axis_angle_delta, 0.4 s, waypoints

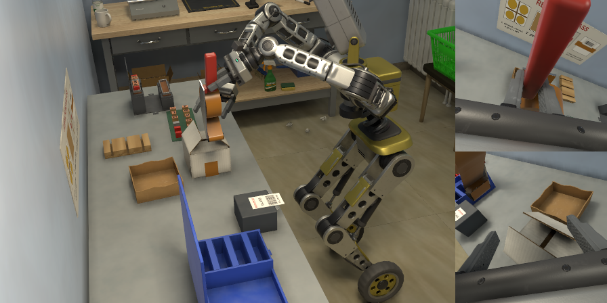R 604 24 211, 63 61 -47, 69 -72 0, 104. L 633 205 399, 88 -11 -46, -3 -98 19, 22. Base. Camera 980 1715 1096, -21 -83 -52, -96 28 -6

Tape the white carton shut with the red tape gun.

right position: 2.5 1.4 -0.6; rotation: 0.00 0.00 -1.00 0.5
left position: 0.0 0.0 0.1; rotation: -0.84 -0.53 -0.09 0.3; gripper: 1.0
base: 0.0 0.0 0.0
